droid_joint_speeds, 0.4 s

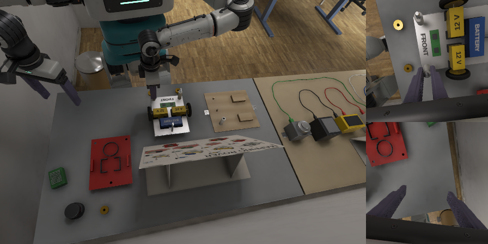R joints 114 78 -102 127 -80 96 -99, 340 -330 183, 0 0 -100, -54 -84 0, 102. L joints 97 12 -101 107 93 -79 -6, 351 -9 92, 0 0 -100, 98 -19 0, 17. Torso joints 352. Base. Camera 813 -123 736, -40 25 -88, 37 93 10

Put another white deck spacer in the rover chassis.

[0.00, 0.00, 0.00, 0.00, 0.00, 0.00, 0.00, 0.21, -0.03, -0.01, -0.03, -0.01, -0.04, 0.02, 0.01, 0.77, 0.000, 0.000, 0.000, 0.000]
